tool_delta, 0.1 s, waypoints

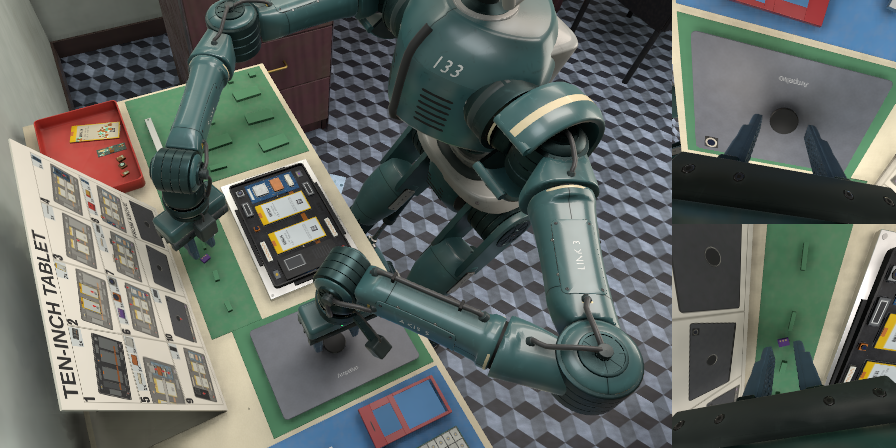R -198 796 477, 0 100 0, 67 0 75, 25. L 40 797 314, 0 100 0, -90 0 -43, 54. Base. Camera 1693, 4 83 55, 100 -5 0

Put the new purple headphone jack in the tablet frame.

R497500513500500500500 L499500499 B500500500
